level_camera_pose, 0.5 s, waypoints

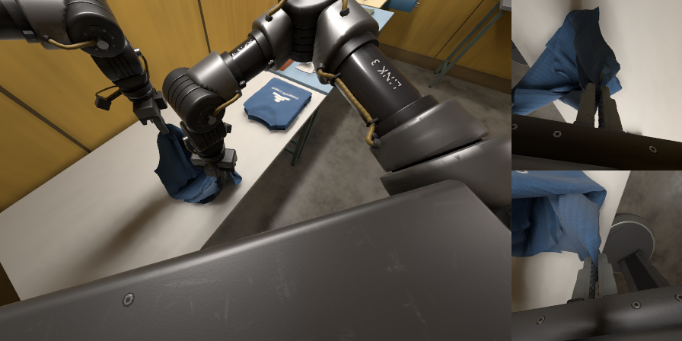R -110 479 256, 0 100 1, 99 0 -12, 6. L -289 400 382, 0 100 0, -34 0 94, 7. Base. Head -15 60. Camera 1492, 0 87 50, 100 0 0
R472620314500600501599500488006 L428600346500600500466500594007 B500500500 E500500

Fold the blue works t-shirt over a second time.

R480603317501600500599499516007 L425589341500600500464500593007
